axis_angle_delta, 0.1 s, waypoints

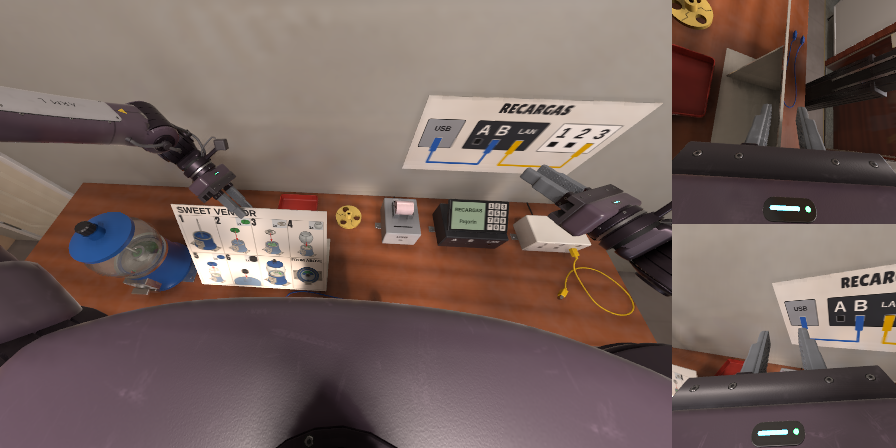R 416 -349 450, 89 42 -19, 39 -90 -19, 34. L 421 267 262, -39 -63 -67, -87 0 50, 30. Base. Camera 119 4 767, 48 3 -88, 6 -100 0

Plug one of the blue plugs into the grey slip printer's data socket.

right position: -1.8 1.5 -3.3; rotation: -0.68 0.38 0.63 7.6; gripper: 2.8
left position: 1.6 0.7 2.5; rotation: -0.19 0.14 0.97 0.5; gripper: 3.4
base: 0.0 0.1 0.0
